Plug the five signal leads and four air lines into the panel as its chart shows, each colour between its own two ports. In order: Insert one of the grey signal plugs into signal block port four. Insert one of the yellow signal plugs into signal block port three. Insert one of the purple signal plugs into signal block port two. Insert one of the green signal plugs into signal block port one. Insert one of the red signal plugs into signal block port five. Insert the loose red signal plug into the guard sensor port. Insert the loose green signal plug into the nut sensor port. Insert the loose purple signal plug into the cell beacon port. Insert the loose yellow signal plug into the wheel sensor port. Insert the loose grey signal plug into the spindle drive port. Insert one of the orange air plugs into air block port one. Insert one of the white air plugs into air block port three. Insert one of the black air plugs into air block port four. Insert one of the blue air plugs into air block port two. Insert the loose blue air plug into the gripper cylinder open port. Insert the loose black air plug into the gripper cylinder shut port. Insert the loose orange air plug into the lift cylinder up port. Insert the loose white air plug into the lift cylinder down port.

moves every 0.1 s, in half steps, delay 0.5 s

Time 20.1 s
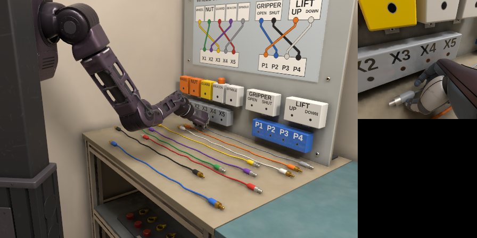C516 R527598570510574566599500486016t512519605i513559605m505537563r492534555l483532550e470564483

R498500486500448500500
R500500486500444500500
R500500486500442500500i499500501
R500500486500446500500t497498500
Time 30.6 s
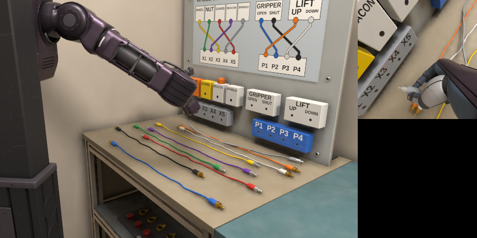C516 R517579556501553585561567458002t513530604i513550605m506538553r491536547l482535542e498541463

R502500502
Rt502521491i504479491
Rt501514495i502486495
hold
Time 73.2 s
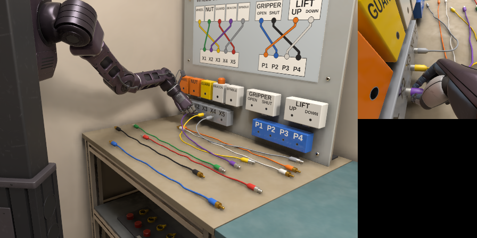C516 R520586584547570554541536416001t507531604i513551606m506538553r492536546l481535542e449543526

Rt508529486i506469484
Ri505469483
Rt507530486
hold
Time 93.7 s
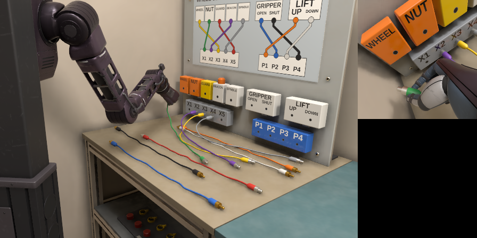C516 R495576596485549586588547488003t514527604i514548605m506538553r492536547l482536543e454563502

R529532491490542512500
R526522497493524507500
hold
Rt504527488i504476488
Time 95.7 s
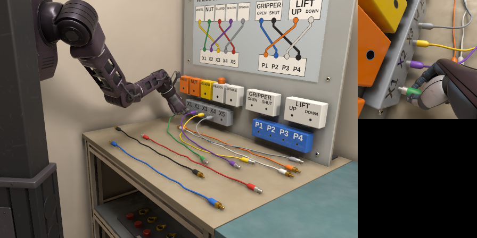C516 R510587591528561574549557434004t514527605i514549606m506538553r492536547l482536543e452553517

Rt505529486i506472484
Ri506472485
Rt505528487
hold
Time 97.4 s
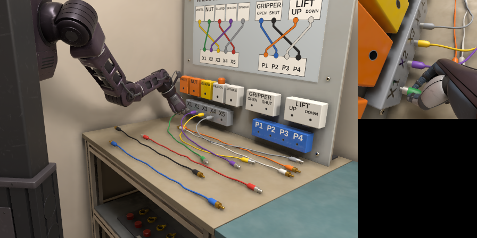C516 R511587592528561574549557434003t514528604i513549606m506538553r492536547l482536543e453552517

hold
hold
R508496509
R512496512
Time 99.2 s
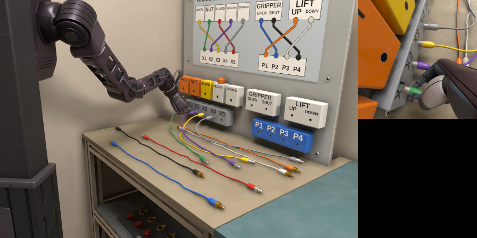C516 R513587594528561574549557434002t511529604i513550606m506538553r492536547l482536543e455549519

R495504493
hold
hold
hold
hold
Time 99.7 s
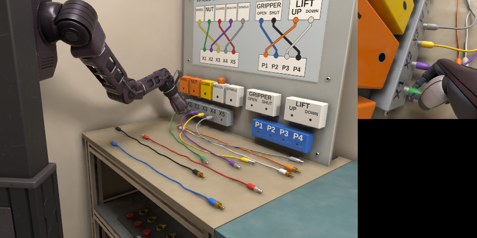C516 R512587593528561574549557434003t512529604i513549606m506538553r492536547l482536543e453551518

hold
hold
hold
R498498498500500500500
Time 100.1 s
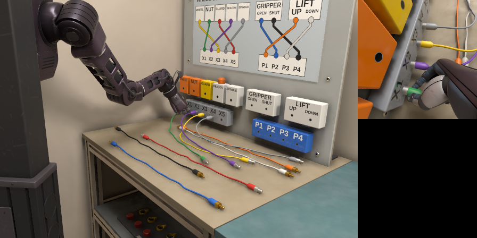C516 R512587593528561574549557435003t513528604i514549606m506538553r492536547l482536543e453551518

hold
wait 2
R498498498
hold
hold
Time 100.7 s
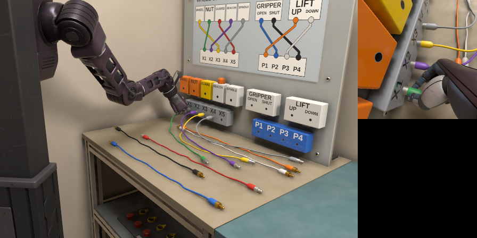C516 R512587593528561574549557435003t513528604i514549606m506538553r492536547l482536543e453551518

hold
Rt503525489i505474487
R497500496t501511497i502488496
R495500495t500499500i500501500
Rt500497500i500503500
Rt499496500i499505500
Rt499491499i499512499m500498503r500499503l500498502
R498498498t499491499i499509499m500499503l500499502
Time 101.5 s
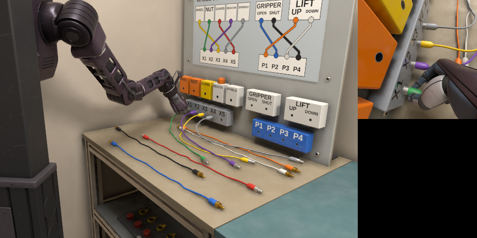C516 R512587593528561574549557435003t513528604i513549606m506538553r492536547l482536543e453551518

Rt500496500m499499506r500498506l501498505
Ri500501500m499500505r500499503l500499503
Rm500500505l501498503
Rm500500504r500500502l500499502
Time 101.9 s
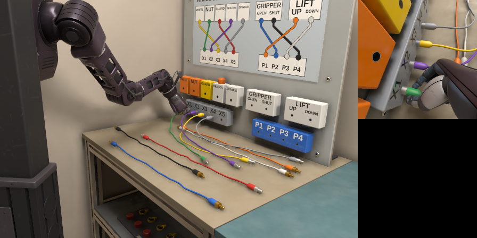C516 R512587592528561574549557434011t513523605i513554606m506538553r492536547l482535543e453552517

hold
R498496498
R493484483507496495500m500500501r500500502l500500501
R487470462516492487500
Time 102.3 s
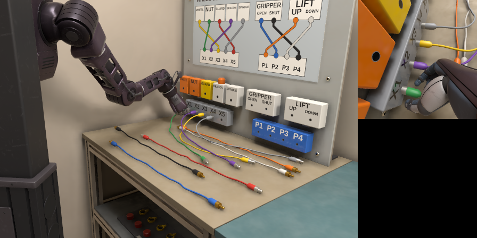C516 R512588592528561574549557434018t512518604i513560605m505537559r492534552l482533547e453552517

R485454448515480483500
R487442450508468478500r500500501
R495450458503456473500
R502468463501448469500e538534414
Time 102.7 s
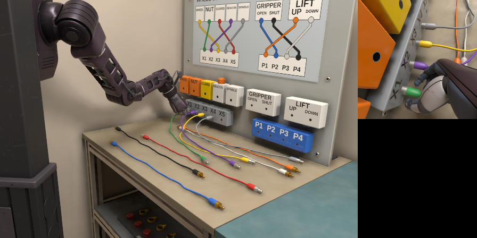C516 R511586592528559575551558436017t512519604i513560605m505537562r492534554l482532549e452553516

R505484460499442470500
R502492455499442470500
R495498448499440470500
R489502441497442470500
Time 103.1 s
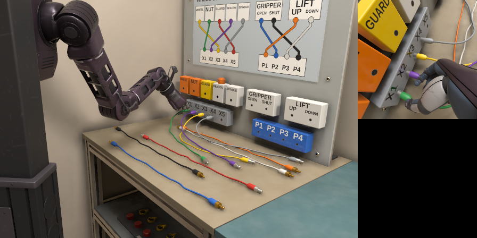C516 R509577583520550584570553452017t512519604i513560605m505536562r492534555l482532549e450564502

R481506430495442470500e564488369
R471510418495442470500e566472358
R461514405493442471500
R451518397491444471500
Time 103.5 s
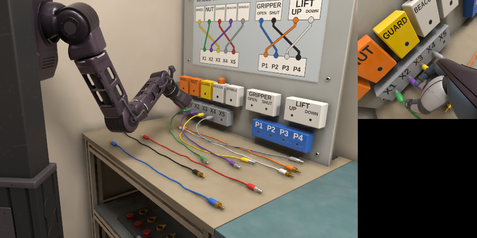C516 R509575574496550587592535484017t512519604i513560605m505536562r492534555l482532549e460568482

R442522392487448474500
R438524391488454476500
R434528394486458480500
R433530398487464482500e509428403
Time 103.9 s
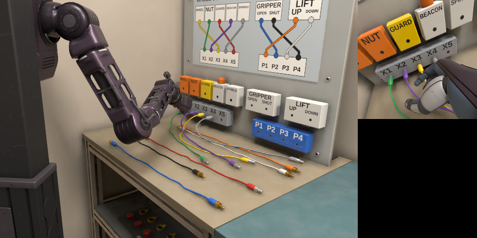C516 R503577558474556578597516521017t512519604i513560605m505536562r492534555l482532549e472564455

R441532419489472486500
R451536442492480489500
R468526469
R486512488498496498500
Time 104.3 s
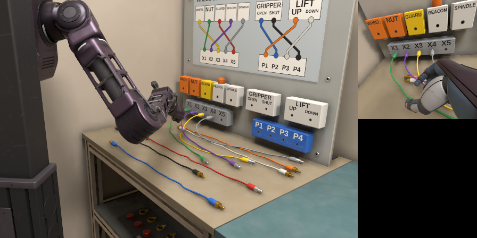C516 R491582536461568562586503550017t512519604i513560605m505536562r492534555l482532549e477551430

hold
R500502502
hold
R495502507
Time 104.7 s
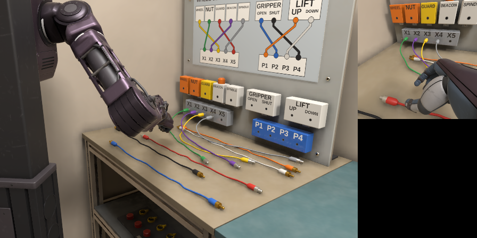C516 R481588523459574552578499562017t512519604i513560605m505536562r492534555l482532549e475544419

R489508516
R484516523500498500500
R481518528
R481518528500498500500
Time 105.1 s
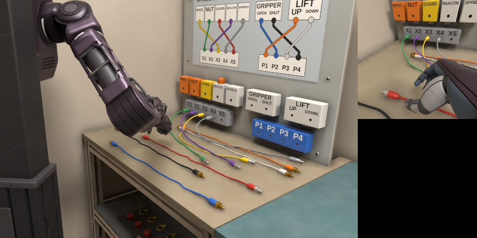C516 R481589522458575552578500563017t512519604i513560605m505536562r492534555l482532549e475544419

R481518528498498500500
R482520526
R485516521500498500500
R488514514
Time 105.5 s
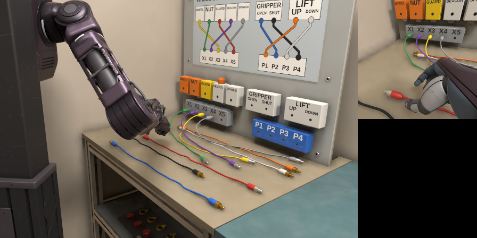C516 R478591526458575552577500564017t512519604i513560605m505536562r492534555l482532549e474548422

R490514510
R490514510
R490514512
R492512510
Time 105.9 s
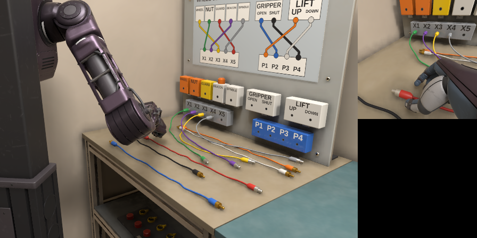C516 R475595531457575551576500564017t512519604i513560605m505536562r492534555l482532549e472553427

hold
R498504502
Rt499503500i500496500
Rt499505500i500495500
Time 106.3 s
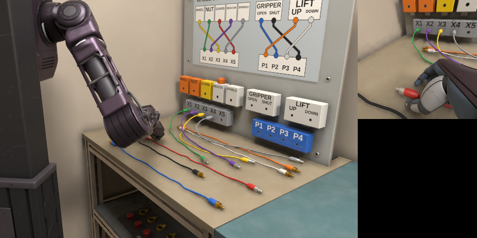C516 R473598533457575551576500565017t512519604i513560605m505536562r492534555l482532549e470555429

Ri500495500
Rt499505500i500494500
R498502500t499505500i500494500
Ri500494500
Rt499505500i500493500
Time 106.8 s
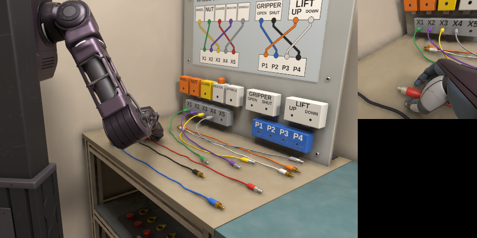C516 R473599533457575551576500565016t514519605i513559606m505536562r492534555l482532549e470556430

Rt499505500i501493500
Rt499502499i500495499
Rt500510497i502489496m500500499r500500499l501501500
Rt501518493i503482492m500500497r500500497l501501498
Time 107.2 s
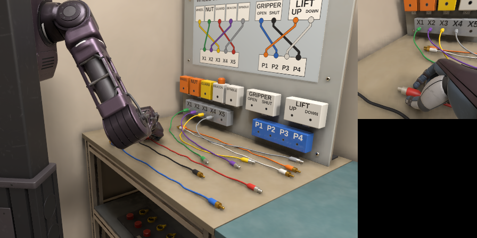C516 R473599533457575551576500565007t514525605i513553606m505537562r492534555l482532549e470556430

Rt502522491i504479490
Rt501522491m500500497
R498500502t501520493i503481492m500500497r500500498l500500498
R498498502t501521492i504480491r500500498
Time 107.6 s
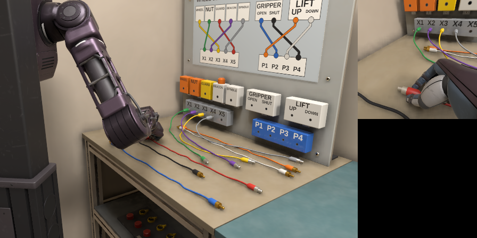C516 R473598533457575551576500565005t514526605i513550607m505537562r492534555l482532549e470556429

Rt501522492m500500497r500500498l500500498
Rt501518494i503484494r500500498l500500498
R498498500t501512497i502490497m500500497r500500498
Rt501511497r500500498l500501498
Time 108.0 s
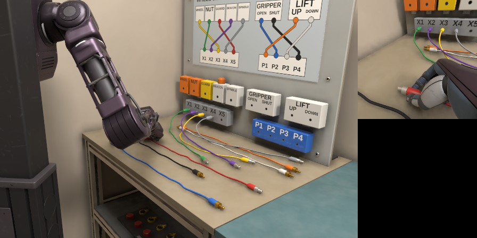C516 R473599533457575551576500565003t514527604i513548605m505537559r492534553l482533548e470556429

Ri501489496m500500498r500501498
R504490501t502513495i502485494m500501498
R516468499499502504500t501514495l500501499
R540446497496508513500t502515495r500501499
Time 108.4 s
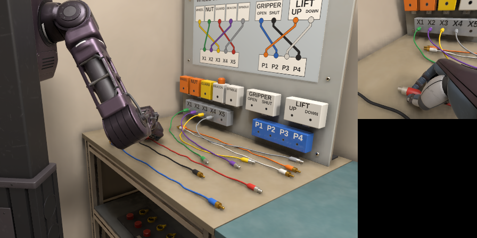C516 R473598533457575551576500565003t513527605i514549606m505537556r492534550l482533545e470556429

R576434495493518528500
R604432494491526540500
R619440495490532546500t502518494i503483493r499501499
R621450497490538546500t502521492i503480491e570428514
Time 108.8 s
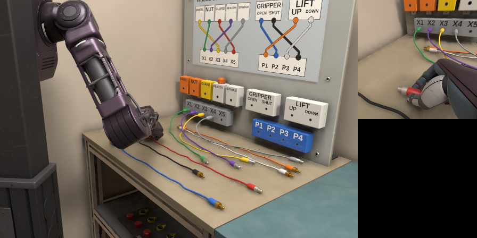C516 R474597533457575551576500565004t513527605i513549606m505537553r492535548l482534544e472554429

R621460497490544546500t503524490i503477489
R615468498492548544500t505526489i500474487
R606478501493552540500t507528487i503472485
R592486506492556536500t508529486i506472484
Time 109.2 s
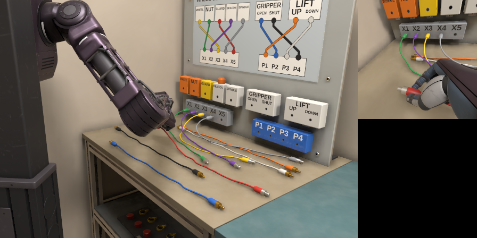C516 R490584532449567554582520553004t513527605i514549606m505538553r492535547l482535543e487541429

R579494510491558532500t507530486e516500534
R564502515492560526500e515502536
R548510518491564520500
R534516522491566516500
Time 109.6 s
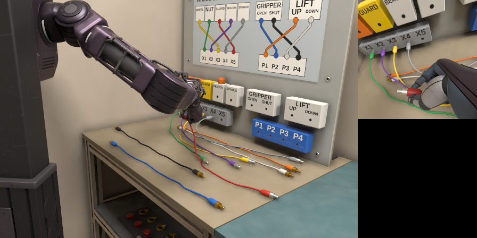C516 R514576532448554566583549525003t512528604i514548606m505538553r491536547l482535543e495534434

R521522527490566512500
R510528533489566508500t501530485i506473485
R503534540489568504500
R501536542490560502500
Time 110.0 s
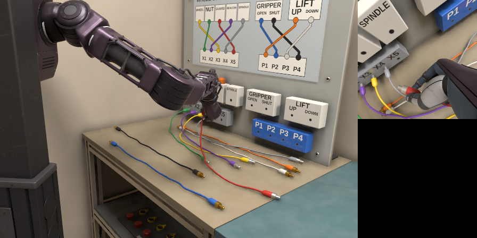C516 R530575534467548581573567490003t516527605i513548605m505538553r491536547l482535543e497535441

R508534543492544499500t500530486i506471484
R510526535494526499500
R505514519498512498500
Rt501528487i506472485
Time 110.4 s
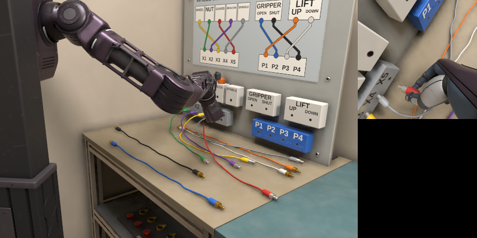C516 R536581540501553585555570455003t516528605i513548605m505538553r491536547l482535543e496542453

Rt500520492i504479491
Rt500515495i503484494
hold
Rt500515495
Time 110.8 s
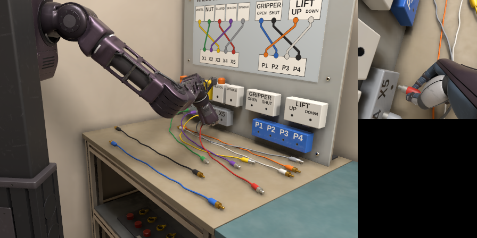C516 R538587548524557579541568439003t515528604i513549606m505538553r491536547l482535543e494547465

hold
hold
hold
hold
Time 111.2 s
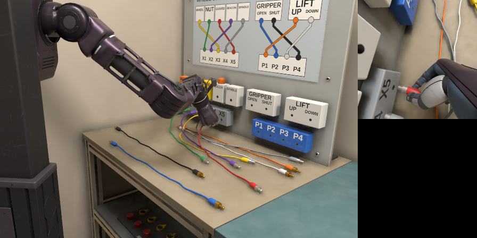C516 R538587548525557579540568438003t514528605i514549606m505538553r491536547l482535543e494547465

hold
hold
hold
hold
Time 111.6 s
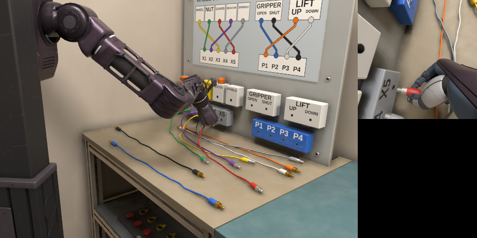C516 R538587548525557579540568439003t512528605i515549606m505538553r491536547l482535543e494547465

hold
hold
hold
hold
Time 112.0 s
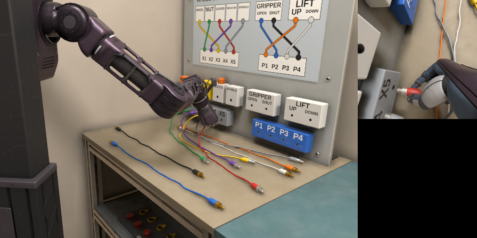C516 R538587548525557579540568439003t512528605i515549606m505538553r491536547l482535543e494547465

hold
R503498506497512505500
R508498509495522507500
R508498511495518505500e504494532
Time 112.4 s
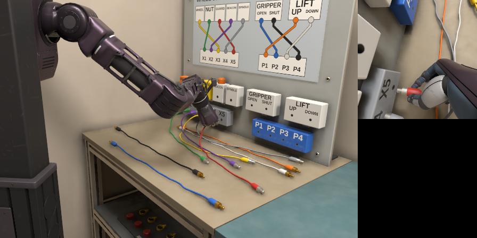C516 R538587548525557579540568439003t512528605i515549606m505538553r491536547l482535543e494547465

R505498507e505492517
R507498505
R505498503
R503498504
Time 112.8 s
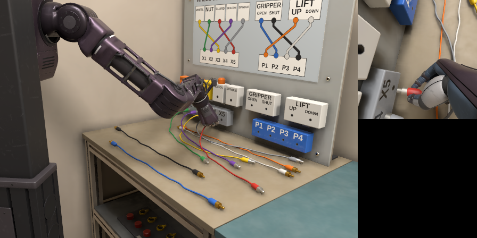C516 R539587548527558577536568436003t512528604i515549606m505538553r491536547l482535543e494547469

Rt503517495i501482493
Rt504519493i503479491
Rt505522491i505477489
Rt505525490i505474488
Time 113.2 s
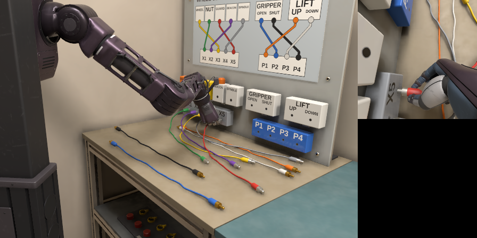C516 R541587549531560574531567433003t511528604i515549606m505538553r491536547l482535543e494546472

Rt506527488i506472486
Rt506530486i506470483
hold
hold
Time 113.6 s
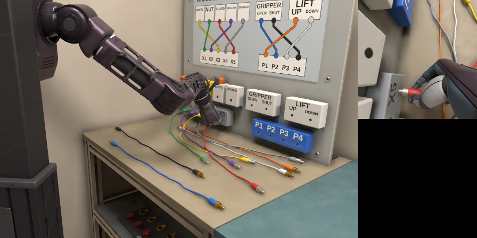C516 R541587550531560574531567433003t510528604i513549606m505538553r491536547l482535543e494546472

Ri506470483
hold
hold
hold
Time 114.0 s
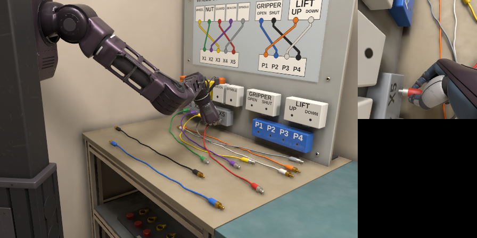C516 R541587550531560574531567433002t510529604i513549606m505538553r491536547l482535543e494546472

hold
hold
R501498506
R504496509
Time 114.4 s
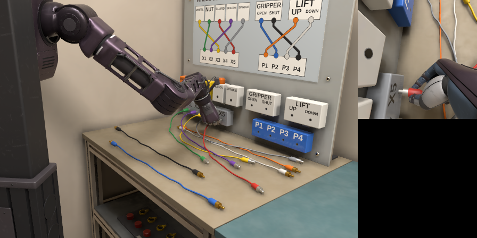C516 R541587549531560574531567433002t509528604i513549606m505538553r491536547l482535543e494546472

R506494511
R506494511
hold
R504496509
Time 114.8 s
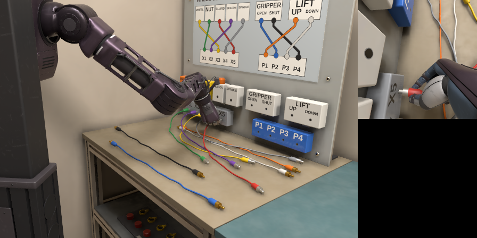C516 R541587550531560574531567433002t509529604i513549606m505538553r491536547l482535543e494546472

Rt508528486
hold
hold
hold
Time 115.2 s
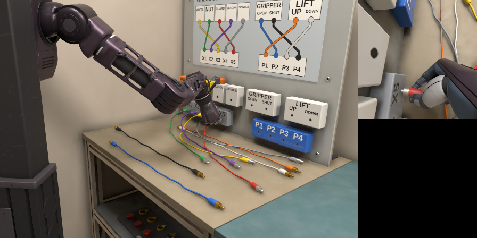C516 R542587550531560574531567432002t509529604i513549606m505538553r491536547l482535543e494546473

hold
hold
hold
hold
